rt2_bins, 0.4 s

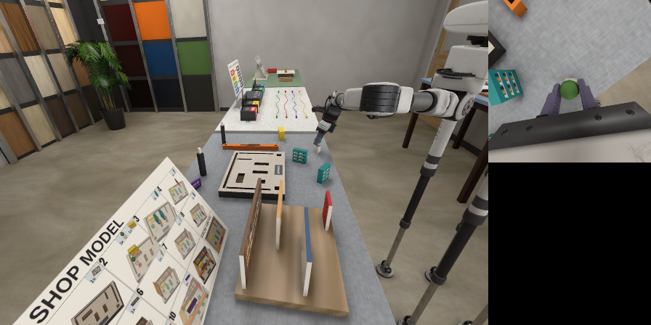R 635 -192 60, 28 -14 -95, -45 -89 0, 33. Base. Camera 811 899 549, 16 -86 -49, -99 -16 -5

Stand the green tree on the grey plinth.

0 130 131 155 128 128 132 191 128 128 128
